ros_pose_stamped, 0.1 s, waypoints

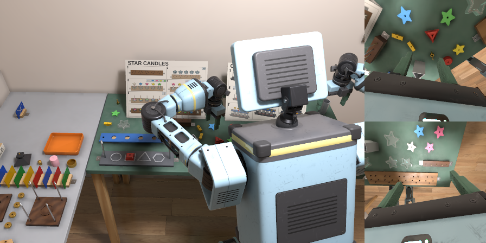R 351 -379 253, -1 0 -100, 0 -100 0, 110. L 479 120 134, 0 0 -100, -96 -28 0, 59. Base. Camera -543 535 1164, 70 -19 -68, -24 -97 1
right_pose: {position: {x: 0.3511, y: -0.3786, z: 0.2533}, orientation: {x: 1.000, y: -0.001, z: -0.004, w: 0.001}}
right_gripper: {position: 0.1100}
left_pose: {position: {x: 0.4789, y: 0.1200, z: 0.1337}, orientation: {x: -0.802, y: 0.598, z: 0.003, w: 0.001}}
left_gripper: {position: 0.0587}
base: {forward: 0.0000, left: 0.0000, turn_left: 0.000}

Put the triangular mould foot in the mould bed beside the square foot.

right_pose: {position: {x: 0.3514, y: -0.3782, z: 0.2536}, orientation: {x: 1.000, y: -0.001, z: 0.000, w: -0.001}}
left_pose: {position: {x: 0.4812, y: 0.0772, z: 0.1171}, orientation: {x: -0.766, y: 0.642, z: -0.001, w: 0.004}}
base: {forward: -0.0006, left: 0.0001, turn_left: 0.000}
